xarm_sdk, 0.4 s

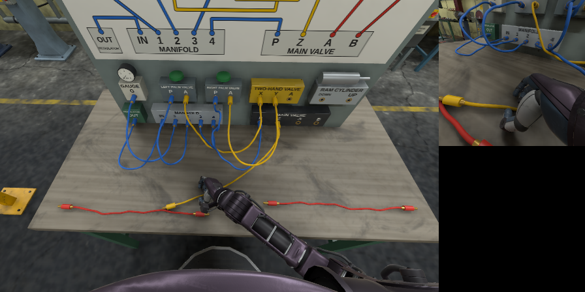R 355 78 801, -5 57 -82, 99 13 3, 17, tips 14 19 90, 14 60 91, 5 37 62, -9 34 55, -18 33 50. Base. Head 2 56. Camera 121 0 1445, 56 2 -83, 3 -100 0
arm.set_servo_cartesian([354.9, 77.6, 800.7, 178.1, -35.2, 98.3])
arm.set_gripper_position(183)
arm.move_thumb(14.0, 18.5, 90.2)
arm.move_index(13.9, 60.3, 91.2)
arm.move_middle(5.3, 36.6, 62.3)
arm.move_ring(-8.5, 33.8, 55.5)
arm.move_little(-18.3, 32.9, 49.8)
base.move(0.0, 0.0, 0.0)
head.move(1.6, 56.0)

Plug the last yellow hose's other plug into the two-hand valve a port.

arm.set_servo_cartesian([354.2, 95.1, 800.8, 178.2, -34.8, 99.7])
arm.move_index(14.0, 60.4, 91.3)
arm.move_middle(5.3, 36.5, 62.5)
arm.move_ring(-8.6, 33.8, 54.7)
arm.move_little(-18.2, 32.5, 50.3)
base.move(0.1, 0.0, 0.0)
